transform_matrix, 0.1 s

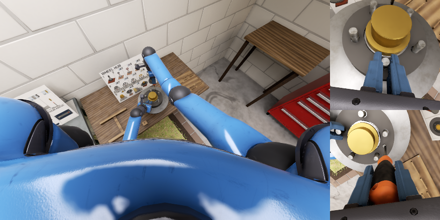R 608 131 260, 0 -2 -100, 95 30 0, 33. L 485 160 130, 72 -19 -67, -25 -97 0, 13. Base. Camera 88 4 917, 40 3 -92, 8 -100 0
right matrix: -0.298 0.955 0.001 0.608 0.955 0.298 -0.017 0.131 -0.016 -0.004 -1.000 0.260; gripper: 0.033
left matrix: 0.651 -0.247 0.718 0.485 -0.163 -0.969 -0.186 0.160 0.742 0.004 -0.671 0.130; gripper: 0.013
base: 0.000 0.000 0.000

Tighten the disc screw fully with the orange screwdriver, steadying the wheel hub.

right matrix: -0.196 0.981 -0.001 0.607 0.980 0.196 -0.017 0.131 -0.016 -0.005 -1.000 0.254; gripper: 0.000
left matrix: 0.651 -0.247 0.718 0.485 -0.163 -0.969 -0.185 0.161 0.741 0.004 -0.671 0.131; gripper: 0.000
